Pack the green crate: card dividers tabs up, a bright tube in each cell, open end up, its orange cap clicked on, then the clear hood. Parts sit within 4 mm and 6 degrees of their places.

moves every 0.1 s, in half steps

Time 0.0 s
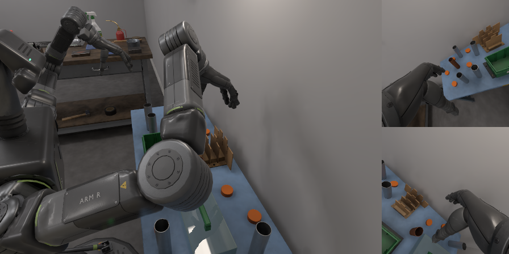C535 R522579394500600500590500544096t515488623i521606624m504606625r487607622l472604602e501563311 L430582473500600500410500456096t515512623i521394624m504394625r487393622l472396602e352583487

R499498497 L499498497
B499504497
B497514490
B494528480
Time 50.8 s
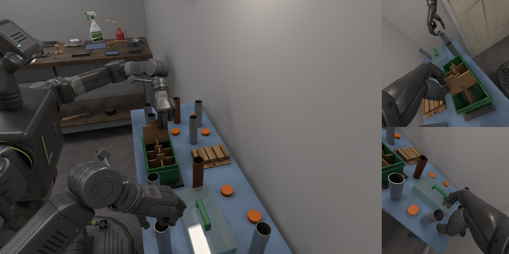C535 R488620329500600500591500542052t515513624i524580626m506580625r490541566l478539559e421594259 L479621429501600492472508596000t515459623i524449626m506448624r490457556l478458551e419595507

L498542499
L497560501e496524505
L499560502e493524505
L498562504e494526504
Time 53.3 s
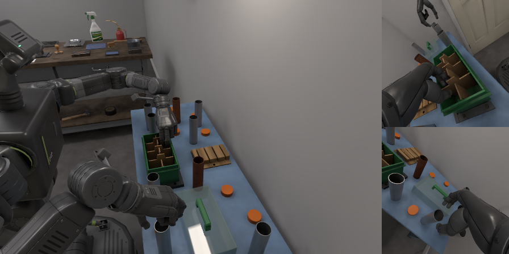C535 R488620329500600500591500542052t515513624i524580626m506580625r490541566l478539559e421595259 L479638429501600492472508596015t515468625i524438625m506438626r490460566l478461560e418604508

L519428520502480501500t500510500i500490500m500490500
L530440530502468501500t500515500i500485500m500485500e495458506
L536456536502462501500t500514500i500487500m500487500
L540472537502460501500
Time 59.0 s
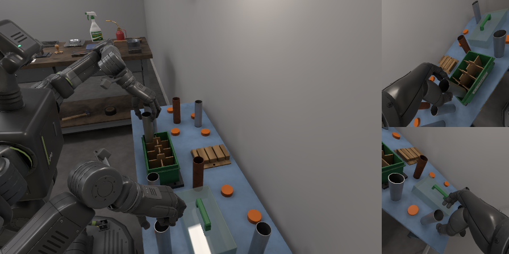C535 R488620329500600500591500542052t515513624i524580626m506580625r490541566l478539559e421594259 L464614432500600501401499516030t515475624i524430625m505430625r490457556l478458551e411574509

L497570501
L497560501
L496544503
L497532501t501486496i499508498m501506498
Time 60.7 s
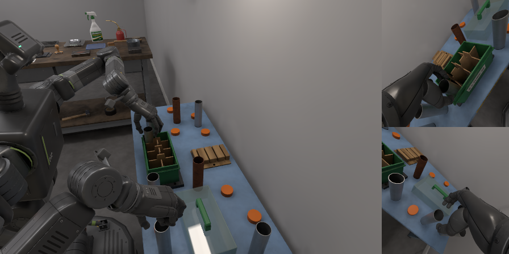C535 R488620329500600500591500542052t515513624i524580626m506580625r490541566l478539559e421595259 L464630431500600501401500516045t515483624i524423625m506423625r490461563l478460558e413581510

hold
Lr500499501l501501501
L498484504r500499501
L497456505r500499501
L498438526500502500500t500503500i499497500m500497500
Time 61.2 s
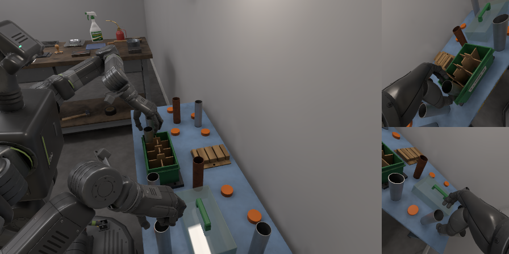C535 R488620329500600500591500542052t515513624i524580626m506580625r490541566l478539559e421595259 L464624432500600501401500516045t515483624i524423625m506423625r490460566l479461560e412580510

L494438562500506500500e436484535
L493454597500510500500
L493474615498512499500i500499500
L493500606498512499500
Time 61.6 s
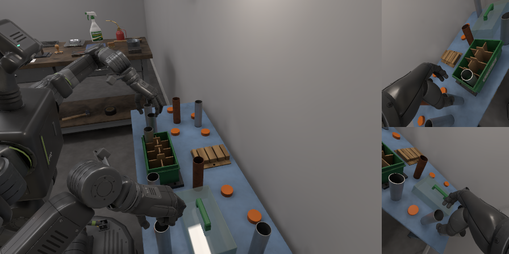C535 R488620329500600500591500542052t515513624i524580626m506580625r490541566l478539559e421594259 L464617448500600501402500522051t515486624i523420625m506420625r490460566l479461560e397580519

L495516582498510499500
L498520550
L497512523
hold
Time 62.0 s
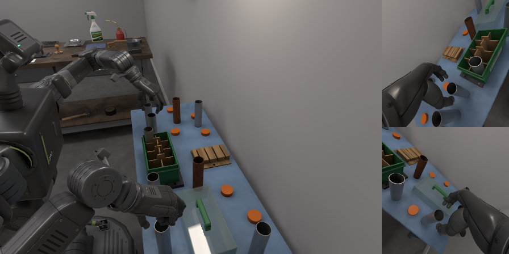C535 R488620329500600500591500542052t515513624i524580626m506580625r490541566l478539559e421594259 L463620460500600500403500526051t515486624i523420625m506420625r490460566l479461560e386586523

hold
L500498500
L500500500
L500512500
L500528500
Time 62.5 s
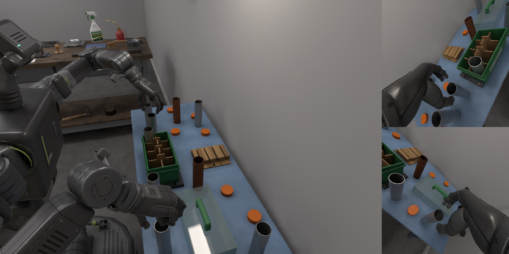C535 R488620329500600500591500542052t515513624i524580626m506580625r490541566l478539559e421594259 L463621460500600500403500526051t515486624i523420625m506420625r490460566l479461560e386586523

L500536500
L498536499t500497500i500503500m500502500
L497534501t500491500i500508500m500508500
L499530502t500488500i500512500m500511500
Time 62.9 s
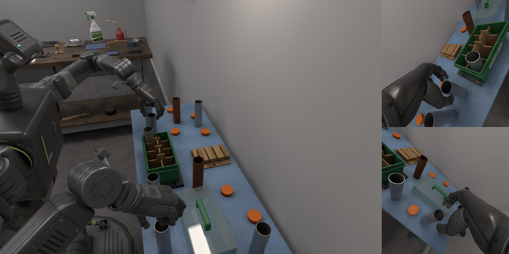C535 R488620329500600500591500542052t515513624i524580626m506580625r490541566l478539559e421594259 L463627459500600500403500526048t515485624i523422625m506422625r490460566l479461560e386589524

L499518502t500499500i500501500m501500500
Lt501494498i500502499m500502499r500500499l500500499
Lt501486497i499505499m500505498r500500497l501500497
Lt502480495i499510498m500510497
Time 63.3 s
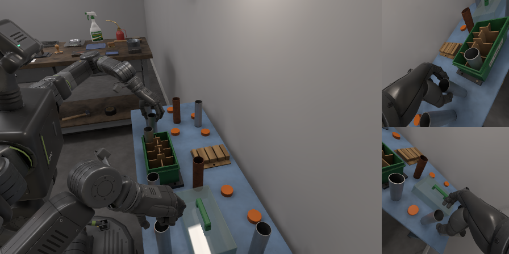C535 R488620329500600500591500542052t515513624i524580626m506580625r490541566l478539559e421594259 L463631460500600500403500526034t515477624i523428625m506428625r490460565l479461559e386590524

Lt501483496i499510498r500500497l501500497
Lt501483496i499511498m500509498r500500497l501500497
hold
L500484500i499510498r500500497l500500498e501486498
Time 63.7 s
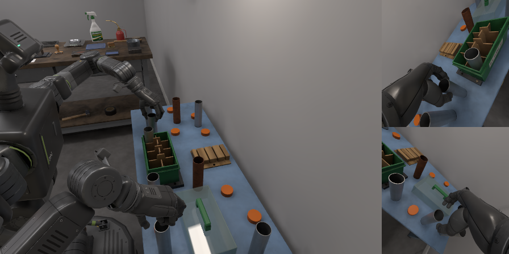C535 R488620329500600500591500542052t515513624i524580626m506580625r490541566l478539559e421594259 L463631460500600500403500526031t515476624i524430625m506430625r490460561l479461555e386590524

L498460499i499509498l500500498
L498426499
L498400499r500499498l500499498
L500386496
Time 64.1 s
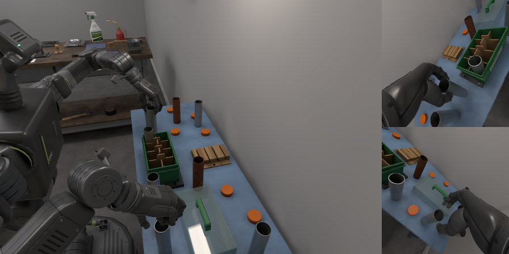C535 R488620329500600500591500542052t515513624i524580626m506580625r490541566l478539559e421594259 L463619460500600500403500526031t515476624i524430625m506430625r490460558l479461553e387585523

L501386485
L502392468r500499499l500499499e536442476
L503398448
L506414429
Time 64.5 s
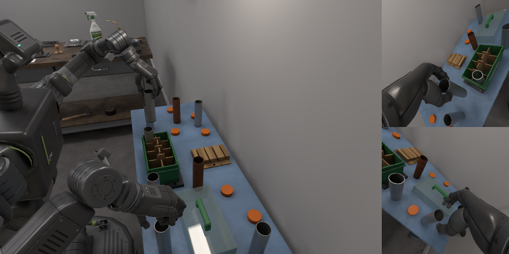C535 R488620329500600500591500542052t515513624i524580626m506580625r490541566l478539559e421594259 L464598454500600500403500526031t515476624i524430625m506430625r490459557l478459551e393574519

L507432412t503482496r499498499l500499499
L509452400
L511468392e563444440
L509496395499500497500
